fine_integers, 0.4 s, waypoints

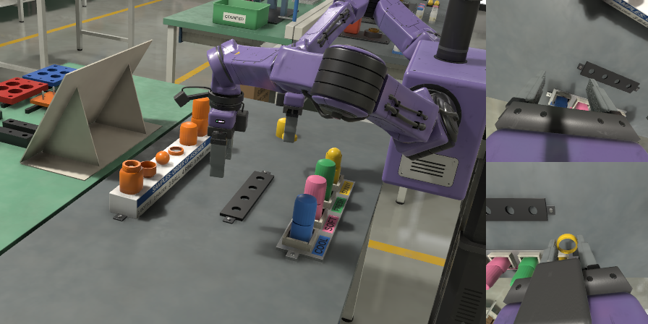R 398 -95 110, 1 0 -100, 20 -98 0, 39. L 446 279 171, 0 0 -100, 21 -98 0, 80. Base. Camera 70 1294 682, 28 -86 -42, -93 -35 9
39806,-9550,11008,-31240,-3134,-127,3947,44607,27950,17140,31245,3257,-56,7982,0,0,0

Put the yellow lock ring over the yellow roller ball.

29780,-7459,15080,-30436,-7737,70,3157,44600,27954,17142,31229,3266,-17,7982,3,0,-3
